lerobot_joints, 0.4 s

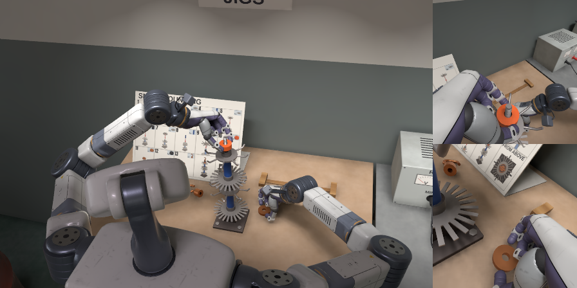R joints 62 43 -76 92 79 -44 18, 576 -91 0, -19 30 -93, 84 54 0, 28, tips 16 17 108, 16 77 109, 6 44 73, -10 40 65, -21 39 59. L joints 80 35 -51 109 80 -74 66, 519 5 326, -17 -59 -79, -96 28 0, 19, tips 15 -23 124, 15 -69 126, 6 -45 64, -10 -42 58, -21 -42 52. Torso joints 631. Base. Camera -361 -301 1075, 73 27 -63, 29 -95 -8
{"right_j1.pos": 61.9, "right_j2.pos": 42.5, "right_j3.pos": -76.0, "right_j4.pos": 91.9, "right_j5.pos": 79.0, "right_j6.pos": -44.2, "right_j7.pos": 17.9, "right_grip.pos": 29, "right_thumb_x.pos": 15.5, "right_thumb_y.pos": 17.2, "right_thumb_z.pos": 107.7, "right_index_x.pos": 15.9, "right_index_y.pos": 76.6, "right_index_z.pos": 108.5, "right_middle_x.pos": 6.0, "right_middle_y.pos": 43.7, "right_middle_z.pos": 73.5, "right_ring_x.pos": -9.8, "right_ring_y.pos": 39.9, "right_ring_z.pos": 65.2, "right_little_x.pos": -21.1, "right_little_y.pos": 39.1, "right_little_z.pos": 58.8, "left_j1.pos": 79.8, "left_j2.pos": 35.2, "left_j3.pos": -51.5, "left_j4.pos": 109.2, "left_j5.pos": 79.6, "left_j6.pos": -73.9, "left_j7.pos": 66.3, "left_grip.pos": 20, "left_thumb_x.pos": 14.9, "left_thumb_y.pos": -23.1, "left_thumb_z.pos": 124.4, "left_index_x.pos": 15.1, "left_index_y.pos": -69.3, "left_index_z.pos": 125.8, "left_middle_x.pos": 6.3, "left_middle_y.pos": -45.1, "left_middle_z.pos": 64.0, "left_ring_x.pos": -10.0, "left_ring_y.pos": -42.3, "left_ring_z.pos": 57.7, "left_little_x.pos": -21.3, "left_little_y.pos": -41.5, "left_little_z.pos": 52.5, "t1.pos": 631.0, "forward.pos": 0.0, "left.pos": 0.0, "turn_left.pos": 0.0}

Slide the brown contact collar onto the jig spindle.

{"right_j1.pos": 61.5, "right_j2.pos": 42.5, "right_j3.pos": -76.1, "right_j4.pos": 91.6, "right_j5.pos": 78.9, "right_j6.pos": -44.0, "right_j7.pos": 17.6, "right_grip.pos": 31, "right_thumb_x.pos": 16.0, "right_thumb_y.pos": 15.6, "right_thumb_z.pos": 106.6, "right_index_x.pos": 15.7, "right_index_y.pos": 77.6, "right_index_z.pos": 108.2, "right_middle_x.pos": 5.9, "right_middle_y.pos": 44.1, "right_middle_z.pos": 74.3, "right_ring_x.pos": -9.9, "right_ring_y.pos": 39.7, "right_ring_z.pos": 66.0, "right_little_x.pos": -21.4, "right_little_y.pos": 39.2, "right_little_z.pos": 58.9, "left_j1.pos": 77.9, "left_j2.pos": 35.7, "left_j3.pos": -52.0, "left_j4.pos": 110.1, "left_j5.pos": 78.2, "left_j6.pos": -72.5, "left_j7.pos": 66.1, "left_grip.pos": 4, "left_thumb_x.pos": 15.9, "left_thumb_y.pos": -32.1, "left_thumb_z.pos": 122.4, "left_index_x.pos": 16.1, "left_index_y.pos": -61.2, "left_index_z.pos": 124.1, "left_middle_x.pos": 6.3, "left_middle_y.pos": -44.3, "left_middle_z.pos": 63.6, "left_ring_x.pos": -10.1, "left_ring_y.pos": -42.2, "left_ring_z.pos": 57.0, "left_little_x.pos": -20.9, "left_little_y.pos": -41.6, "left_little_z.pos": 52.1, "t1.pos": 630.9, "forward.pos": 0.0, "left.pos": -0.2, "turn_left.pos": 0.0}
